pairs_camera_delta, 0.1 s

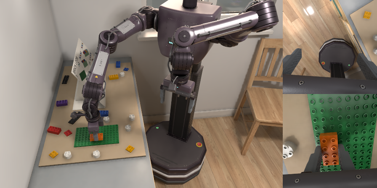R -226 209 1157, 0 79 62, -12 -61 78, 31. L 141 43 939, 0 78 62, -87 -31 38, 110. Base. Camera 1730, 0 -78 -62

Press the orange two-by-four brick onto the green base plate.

R: position x=-1 y=+4 z=+3 grip=-31 | L: position x=+0 y=+0 z=+0 | base forward=+0 left=+0 turn_left=+0.0
